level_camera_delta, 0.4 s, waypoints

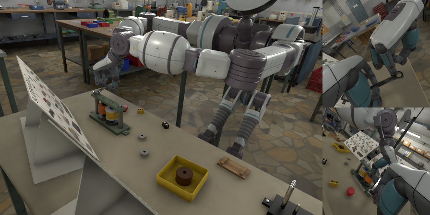R -203 391 991, -7 94 -33, -18 -34 -92, 0, tips 30 55 100, 26 61 154, 8 55 93. L -220 406 917, 3 100 2, 93 -2 -35, 0, tips 26 -43 133, 28 -71 135, 8 -56 78. Base. Camera 514, 3 47 88, 100 -7 0

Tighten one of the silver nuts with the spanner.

R537501482500521500500t499500499i501496499m500500501 L514499491500529500500t502490496i501507497m500500500 B500500500
